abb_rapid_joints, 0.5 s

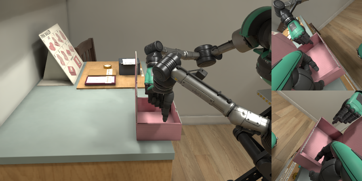R joints 52 39 -42 95 86 -83 -50, 486 -114 900, -1 0 -100, 2 100 0, 15, tips 15 26 124, 15 68 125, 6 43 74, -10 40 66, -21 39 59. L joints 56 36 -39 95 86 -88 -48, 490 106 947, 0 0 -100, 1 100 0, 15, tips 15 -26 124, 15 -68 125, 6 -44 74, -10 -40 66, -21 -39 59. Torso joints 254. Base. Camera 609 906 1347, -3 -93 -36, -100 3 1
T_ROB_R: MoveAbsJ [52.1,38.8,-42.2,94.7,85.7,-82.9,-49.7], vmax, fine, tool0;
T_ROB_R: g_MoveTo 15.1;
T_ROB_R: Set_thumb [15.2,25.6,124.2];
T_ROB_R: Set_index [15.2,68.0,125.3];
T_ROB_R: Set_middle [6.2,43.5,74.3];
T_ROB_R: Set_ring [-9.6,39.9,66.3];
T_ROB_R: Set_little [-21.1,39.1,59.3];
T_ROB_L: MoveAbsJ [56.0,36.2,-39.3,95.0,86.4,-88.5,-47.7], vmax, fine, tool0;
T_ROB_L: g_MoveTo 14.9;
T_ROB_L: Set_thumb [14.9,-25.8,124.4];
T_ROB_L: Set_index [15.2,-67.5,125.2];
T_ROB_L: Set_middle [6.3,-43.8,74.3];
T_ROB_L: Set_ring [-9.7,-40.4,66.2];
T_ROB_L: Set_little [-21.3,-38.8,59.2];
Set_torso [253.6];
Set_base [0.0,0.0,0.0];

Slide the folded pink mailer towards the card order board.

T_ROB_R: MoveAbsJ [52.2,38.6,-42.3,94.4,85.6,-82.9,-49.8], vmax, fine, tool0;
T_ROB_R: g_MoveTo 15.3;
T_ROB_R: Set_thumb [15.4,25.5,124.3];
T_ROB_R: Set_index [15.0,67.8,125.0];
T_ROB_R: Set_middle [6.2,43.4,74.2];
T_ROB_R: Set_ring [-9.6,39.9,66.4];
T_ROB_R: Set_little [-20.8,39.1,59.3];
T_ROB_L: MoveAbsJ [53.3,36.1,-40.1,94.1,84.9,-86.0,-50.1], vmax, fine, tool0;
T_ROB_L: g_MoveTo 15.6;
T_ROB_L: Set_thumb [14.7,-25.7,124.6];
T_ROB_L: Set_index [14.9,-67.4,125.4];
T_ROB_L: Set_middle [6.3,-43.9,73.5];
T_ROB_L: Set_ring [-9.8,-40.6,66.6];
T_ROB_L: Set_little [-20.9,-38.6,59.7];
